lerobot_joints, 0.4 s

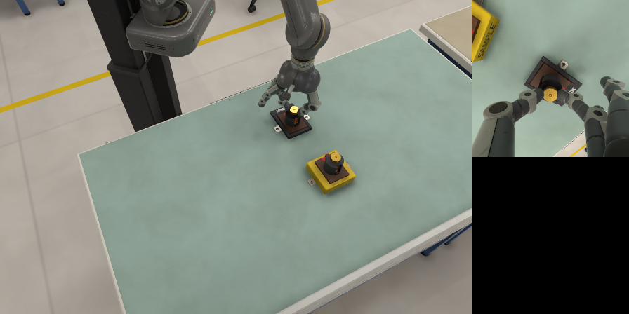R joints -6 29 -27 118 10 44 146, 507 -144 78, 0 0 -100, -97 24 0, 22, tips 0 -24 176, 30 95 176, 0 22 178, -30 94 176. Torso joints 818. Base. Camera 573 -876 912, -18 51 -84, 95 30 -3
{"j1.pos": -5.5, "j2.pos": 29.4, "j3.pos": -27.4, "j4.pos": 117.8, "j5.pos": 10.5, "j6.pos": 43.7, "j7.pos": 146.4, "grip.pos": 14, "thumb_x.pos": 0.0, "thumb_y.pos": -23.7, "thumb_z.pos": 175.5, "index_x.pos": 30.3, "index_y.pos": 95.3, "index_z.pos": 176.2, "middle_x.pos": 0.0, "middle_y.pos": 21.6, "middle_z.pos": 178.3, "ring_x.pos": -30.3, "ring_y.pos": 94.0, "ring_z.pos": 176.0, "t1.pos": 818.0, "forward.pos": 0.0, "left.pos": 0.0, "turn_left.pos": 0.0}

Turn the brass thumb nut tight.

{"j1.pos": 1.5, "j2.pos": 27.9, "j3.pos": -19.0, "j4.pos": 117.9, "j5.pos": 3.9, "j6.pos": 42.2, "j7.pos": 117.4, "grip.pos": 22, "thumb_x.pos": 0.0, "thumb_y.pos": -30.4, "thumb_z.pos": 175.6, "index_x.pos": 30.3, "index_y.pos": 110.2, "index_z.pos": 168.2, "middle_x.pos": 0.0, "middle_y.pos": 28.4, "middle_z.pos": 178.3, "ring_x.pos": -30.3, "ring_y.pos": 108.0, "ring_z.pos": 169.0, "t1.pos": 818.0, "forward.pos": 0.0, "left.pos": 0.0, "turn_left.pos": 0.0}
